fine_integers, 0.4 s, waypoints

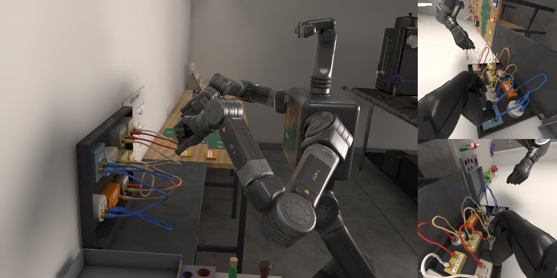R 445 -131 1141, 72 -1 -69, 1 100 0, 13, tips 17 27 106, 17 67 107, 7 44 74, -10 40 66, -22 39 59. L 434 200 1158, 72 0 -69, -1 100 -1, 11, tips 18 -28 107, 17 -66 108, 6 -43 74, -10 -40 66, -21 -39 59. Base. Camera 320 1221 1513, 2 -96 -29, -100 -3 4
44476,-13118,114055,123,23373,-100,1313,1691,2721,10602,1725,6704,10748,656,4363,7389,-987,4038,6558,-2153,3922,5912,43369,20030,115755,-97,23345,-42,1124,1750,-2828,10678,1741,-6566,10759,646,-4336,7396,-1006,-4020,6624,-2116,-3932,5921,0,0,0

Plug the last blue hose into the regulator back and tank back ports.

44564,-13168,114027,127,23378,-96,1360,1675,2691,10624,1693,6765,10758,656,4367,7403,-993,4033,6526,-2090,3909,5837,43543,19980,115803,-94,23367,-18,1143,1759,-2789,10663,1717,-6580,10737,645,-4324,7399,-1010,-4035,6602,-2150,-3951,5877,14,-2,-5
